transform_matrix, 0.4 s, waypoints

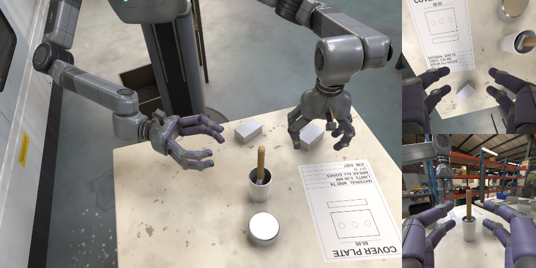R 695 306 188, 26 97 1, 97 -26 1, 62, tips 22 -41 176, 22 40 176, -22 40 176, -22 -40 176. L 642 578 163, 0 0 -100, 0 -100 0, 81, tips 22 50 176, 22 -50 175, -22 -50 175, -22 50 175. Camera 1231 419 872, -63 -16 -76, -12 99 -11
right matrix: -0.011 0.965 0.261 0.695 -0.004 -0.261 0.965 0.306 1.000 0.010 0.007 0.188; gripper: 0.062; thumb: 0.022 -0.041 0.176; index: 0.022 0.040 0.176; middle: -0.022 0.040 0.176; ring: -0.022 -0.040 0.176
left matrix: 1.000 0.000 0.000 0.642 0.000 -1.000 -0.002 0.578 0.000 0.002 -1.000 0.163; gripper: 0.081; thumb: 0.022 0.050 0.176; index: 0.022 -0.050 0.175; middle: -0.022 -0.050 0.175; ring: -0.022 0.050 0.175

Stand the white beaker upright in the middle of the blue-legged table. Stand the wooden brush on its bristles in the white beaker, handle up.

right matrix: -0.013 0.966 0.257 0.694 -0.006 -0.257 0.966 0.302 1.000 0.011 0.009 0.189; thumb: 0.022 -0.040 0.176; middle: -0.022 0.041 0.176; ring: -0.022 -0.041 0.176
left matrix: 1.000 0.000 0.000 0.642 0.000 -1.000 -0.002 0.578 0.000 0.002 -1.000 0.162
